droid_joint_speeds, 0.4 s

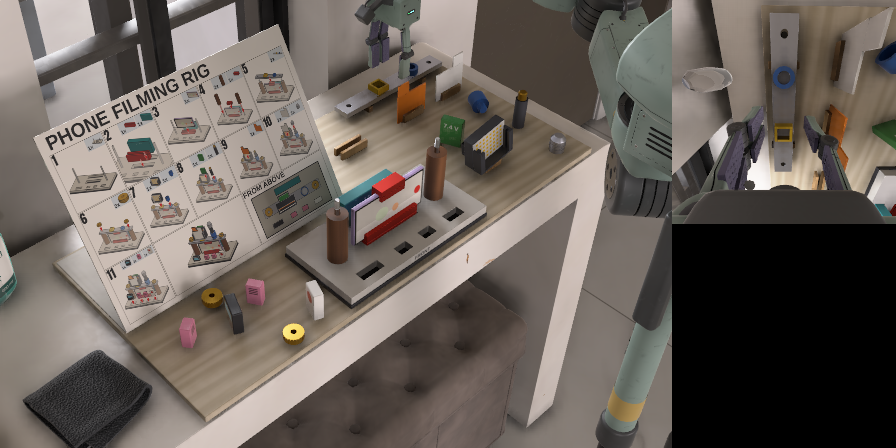R joints 47 97 -85 76 -84 97 -62, 821 -92 78, 0 0 -100, -100 -3 0, 51. Torso joints 612. Base. Camera -235 953 1039, 56 -48 -68, -65 -76 0

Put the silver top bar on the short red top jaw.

[0.01, -0.05, -0.04, 0.03, -0.04, -0.05, 0.04, 0.57, 0.000, 0.000, 0.000, 0.000]
